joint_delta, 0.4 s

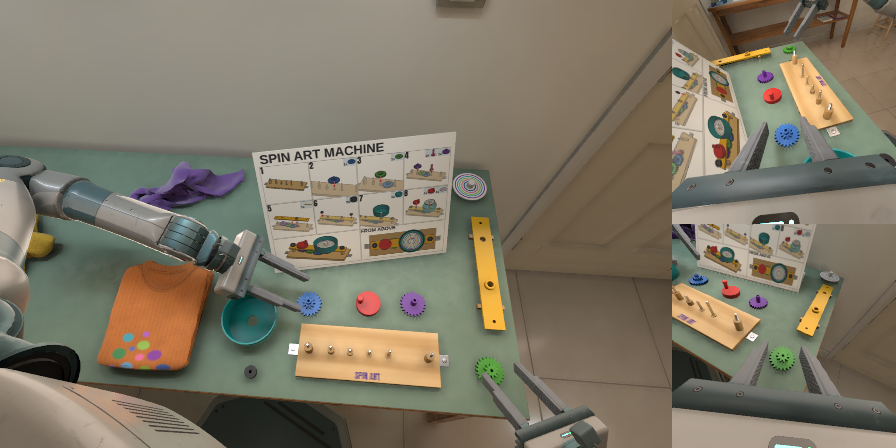R joints -12 32 25 123 -103 80 -42, 472 -352 63, 53 59 -61, 74 -67 0, 58. L joints 48 60 -84 139 -136 34 12, 408 81 72, 24 -74 -62, -95 -31 0, 58. Torso joints 632. Base. Camera 217 -143 832, 43 27 -86, 52 -86 -2

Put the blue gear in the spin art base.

R500501501501500500501500 L488492504494485503509495 B500500500
